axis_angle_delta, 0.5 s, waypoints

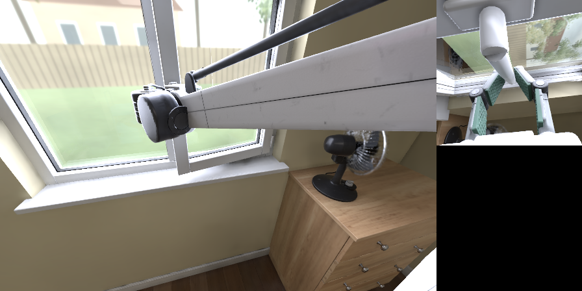R 688 106 1468, 82 -58 -2, 2 -1 100, 17. Base. Head -14 28. Camera 70 178 1569, 86 -21 -47, -24 -97 0

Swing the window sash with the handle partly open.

position: -11.0 -4.8 0.4; rotation: -0.02 -0.08 1.00 13.9; gripper: 0.0
base: 0.0 0.0 0.0
